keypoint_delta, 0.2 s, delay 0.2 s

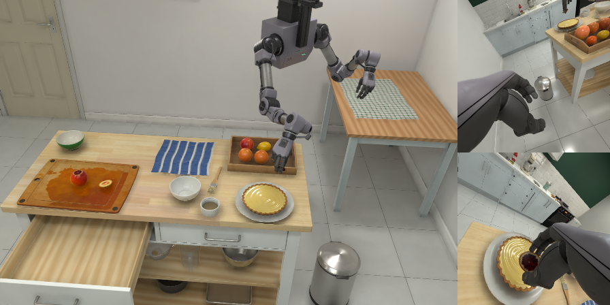R 268 1135 1461, -9 99 -7, -49 -10 -87, 42, tips 14 17 124, 23 74 126, 5 73 125, -12 41 59, -27 39 54. L 798 1093 2139, -26 96 11, 0 -12 99, 44, tips 15 -17 124, 23 -76 125, 5 -76 125, -11 -40 66, -27 -38 60. Base. Camera 1452, 1 58 81, 100 -2 0

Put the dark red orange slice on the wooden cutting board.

R501500500491499488505502513t502506500i500497499m500497499r500500501l500500500 L499500501500500503501501494t500500500i500500500m500500500r500500499l500500499 B504380354
